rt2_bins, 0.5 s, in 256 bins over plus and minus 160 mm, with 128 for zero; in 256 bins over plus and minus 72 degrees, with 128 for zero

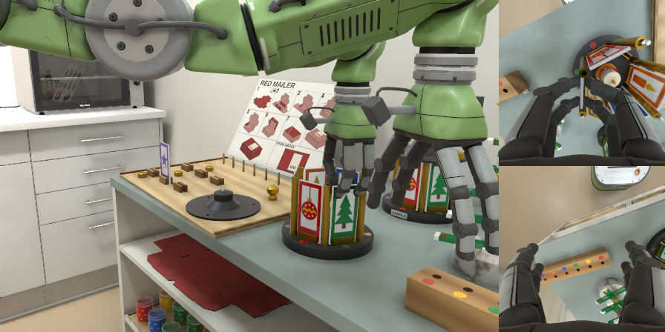R 484 -332 175, 0 0 -100, 0 100 0, 126, tips 18 -74 147, 18 74 147, -18 74 147, -18 -74 147. L 548 -68 124, 0 0 -100, 7 100 0, 0, tips 18 7 146, 18 -7 146, -18 -7 146, -18 8 146. Base. Camera 141 -699 353, 33 91 -25, 94 -33 1

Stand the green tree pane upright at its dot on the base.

0 128 128 128 128 128 128 0 128 128 128 128 128 128 128 128 128 128 128 128 128 128 128 128 128 128 244 128 141 133 128 110 136 128 111 135 128 144 135 128 128 128
